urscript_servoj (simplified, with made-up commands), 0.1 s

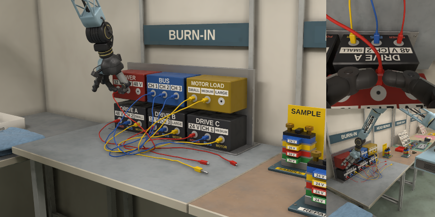R joints -13 55 5 92 -14 10 -70, 849 243 1042, 36 13 -92, -17 98 7, 5, tips 0 -16 157, 30 122 159, 0 12 159, -30 127 155. Torso joints 772. Camera -127 -1266 1330, 62 76 -20, 77 -63 -3
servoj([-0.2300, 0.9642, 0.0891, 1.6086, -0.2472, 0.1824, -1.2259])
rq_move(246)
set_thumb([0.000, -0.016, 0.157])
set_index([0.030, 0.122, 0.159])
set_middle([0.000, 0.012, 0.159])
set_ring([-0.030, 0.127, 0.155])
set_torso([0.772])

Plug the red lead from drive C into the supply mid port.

servoj([-0.2188, 0.9772, 0.1022, 1.5793, -0.2529, 0.2008, -1.2381])
rq_move(255)
set_thumb([0.000, 0.000, 0.146])
set_index([0.030, 0.122, 0.160])
set_middle([0.000, -0.015, 0.141])
